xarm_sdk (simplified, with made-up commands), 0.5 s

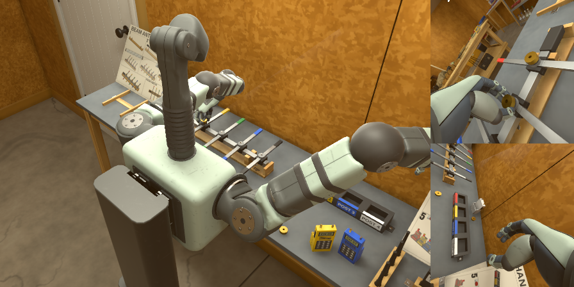R 526 -401 314, 1 0 -100, 76 65 0, 35, tips 12 15 104, 20 63 105, 6 63 105, -9 34 55. L 497 378 91, -2 1 -100, 95 -31 -2, 19, tips 12 -23 104, 20 -55 106, 5 -54 105, -8 -34 51. Base. Camera -374 -527 1031, 55 53 -65, 69 -73 -2
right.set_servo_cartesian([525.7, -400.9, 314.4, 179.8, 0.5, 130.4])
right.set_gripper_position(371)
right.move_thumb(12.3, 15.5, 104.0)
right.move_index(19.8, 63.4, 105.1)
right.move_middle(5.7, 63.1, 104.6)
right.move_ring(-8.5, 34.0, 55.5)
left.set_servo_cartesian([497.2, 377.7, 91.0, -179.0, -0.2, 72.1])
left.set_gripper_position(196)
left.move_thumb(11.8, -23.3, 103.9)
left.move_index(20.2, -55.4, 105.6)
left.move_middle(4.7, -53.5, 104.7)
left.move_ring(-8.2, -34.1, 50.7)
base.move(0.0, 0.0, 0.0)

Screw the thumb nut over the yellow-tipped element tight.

right.set_servo_cartesian([526.1, -401.2, 314.0, 179.9, 0.5, 130.4])
right.set_gripper_position(369)
right.move_thumb(12.4, 15.3, 104.0)
right.move_index(19.8, 63.5, 105.1)
right.move_middle(5.7, 63.5, 104.6)
right.move_ring(-8.6, 34.0, 55.6)
left.set_servo_cartesian([496.4, 381.4, 91.1, -179.8, 0.7, 38.3])
left.set_gripper_position(43)
left.move_thumb(13.7, -30.3, 101.9)
left.move_index(19.2, -49.4, 103.7)
left.move_middle(4.7, -51.4, 103.6)
left.move_ring(-8.2, -35.1, 47.5)
base.move(0.0, -0.1, 0.0)
